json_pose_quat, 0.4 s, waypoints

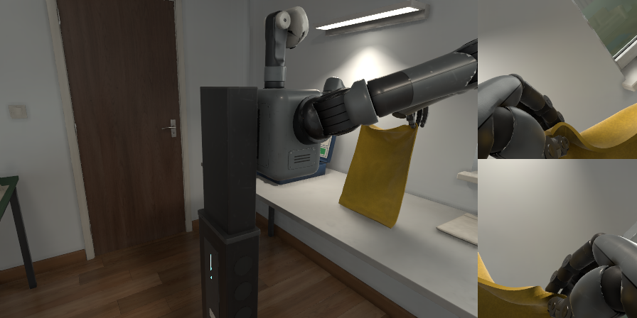R 651 -89 414, 38 10 -92, 89 23 40, 0, tips 16 45 121, 25 60 125, 6 62 124, -13 55 121. L 644 117 418, 40 -9 -91, -90 17 -41, 0, tips 18 -46 120, 25 -61 125, 6 -61 125, -13 -54 121. Base. Camera -462 -699 561, 47 84 -26, 87 -49 0
{"right": {"position": [0.651, -0.089, 0.414], "rotation": [0.124, 0.599, 0.775, 0.159], "gripper": 0.000, "thumb": [0.016, 0.045, 0.121], "index": [0.025, 0.060, 0.125], "middle": [0.006, 0.062, 0.124], "ring": [-0.013, 0.055, 0.121]}, "left": {"position": [0.644, 0.117, 0.418], "rotation": [0.129, -0.622, 0.755, -0.162], "gripper": 0.000, "thumb": [0.018, -0.046, 0.120], "index": [0.025, -0.061, 0.125], "middle": [0.006, -0.061, 0.125], "ring": [-0.013, -0.054, 0.121]}, "base": [0.000, 0.000, 0.000]}

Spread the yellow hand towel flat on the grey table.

{"right": {"position": [0.683, -0.088, 0.446], "rotation": [0.143, 0.615, 0.756, 0.176], "thumb": [0.021, 0.066, 0.110], "index": [0.023, 0.041, 0.117], "middle": [0.006, 0.054, 0.121]}, "left": {"position": [0.675, 0.128, 0.450], "rotation": [0.149, -0.637, 0.735, -0.179], "thumb": [0.021, -0.066, 0.110], "index": [0.024, -0.042, 0.117], "middle": [0.006, -0.050, 0.121]}}
